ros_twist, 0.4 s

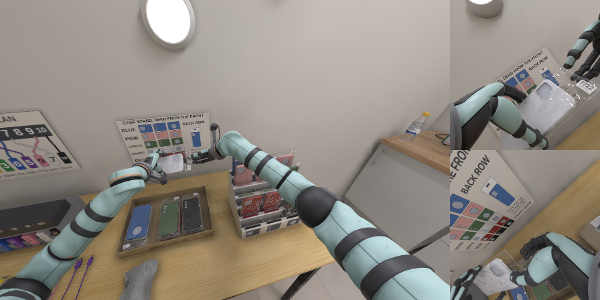R 572 192 297, -14 96 -25, 60 -12 -79, 35, tips 13 16 105, 20 64 106, 6 62 106. L 541 303 283, 58 -8 -81, -80 -26 -54, 76, tips 12 5 105, 18 -83 106, 3 -83 105. Base. Head 6 32. Camera 109 11 675, 82 9 -57, 11 -99 0

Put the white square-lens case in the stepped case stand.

right_twist: {linear: {x: -0.020, y: 0.099, z: -0.020}, angular: {x: 0.01, y: -0.02, z: 0.02}}
right_gripper: {position: 0.018}
right_thumb: {thumb_x: 0.000, thumb_y: 0.014, thumb_z: 0.000}
right_index: {index_x: 0.000, index_y: -0.022, index_z: 0.000}
right_middle: {middle_x: 0.000, middle_y: -0.019, middle_z: 0.000}
left_twist: {linear: {x: 0.000, y: 0.001, z: 0.000}, angular: {x: 0.00, y: 0.00, z: 0.00}}
left_gripper: {position: 0.061}
left_thumb: {thumb_x: 0.000, thumb_y: 0.000, thumb_z: 0.000}
left_index: {index_x: 0.000, index_y: 0.000, index_z: 0.000}
left_middle: {middle_x: 0.000, middle_y: 0.000, middle_z: 0.000}
cmd_vel: {linear: {x: 0.000, y: 0.000}, angular: {z: 0.000}}
head: {pan: 0.00, tilt: 0.00}
